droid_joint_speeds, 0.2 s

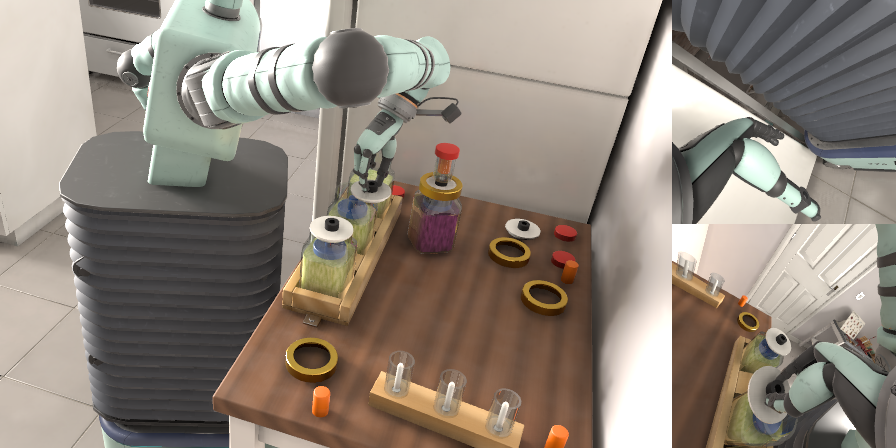R joints 125 80 -105 128 -104 133 -20, 330 -278 987, 1 -1 -100, -80 -60 0, 9, tips 13 23 105, 13 52 106, 6 37 53. L joints -44 24 -6 97 96 -40 -96, 53 285 513, 0 0 -100, -65 76 0, 81, tips 13 10 103, 18 -89 104, 3 -89 105. Torso joints 181. Base. Camera 183 -1212 1521, 9 83 -55, 100 -5 8

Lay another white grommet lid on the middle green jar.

[-0.22, -0.18, 0.37, 0.20, 0.44, -0.27, 0.77, 1.00, 0.000, 0.000, 0.000, 0.000, 0.000, 0.000, 0.000, 0.000, 0.000, 0.00, 0.00, 0.00, 0.00, 0.00, 0.00, 0.00, 0.00, 0.000, 0.000, 0.000, 0.000, 0.000, 0.000, 0.000, 0.000, 0.000, 0.000, 0.000, 0.000, 0.00]
